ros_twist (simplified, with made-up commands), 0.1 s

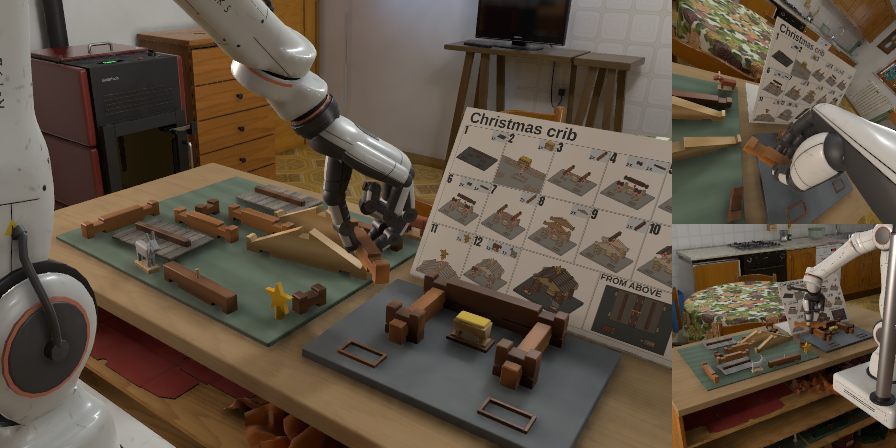R 577 24 127, 0 3 -100, 79 -61 -2, 15, tips 21 48 177, 34 84 178, 9 84 178, -14 60 79, -31 60 72. Base. Camera -101 -455 502, 72 57 -39, 62 -78 1

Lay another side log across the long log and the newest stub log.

twist: {linear: {x: 0.032, y: -0.192, z: 0.019}, angular: {x: 0.04, y: -0.04, z: -0.75}}
gripper: {position: 0.001}
thumb: {thumb_x: 0.000, thumb_y: 0.000, thumb_z: 0.000}
index: {index_x: 0.000, index_y: 0.000, index_z: 0.000}
middle: {middle_x: 0.000, middle_y: 0.000, middle_z: 0.000}
ring: {ring_x: 0.000, ring_y: 0.000, ring_z: 0.000}
little: {little_x: 0.000, little_y: 0.000, little_z: 0.000}
cmd_vel: {linear: {x: 0.000, y: 0.000}, angular: {z: 0.00}}
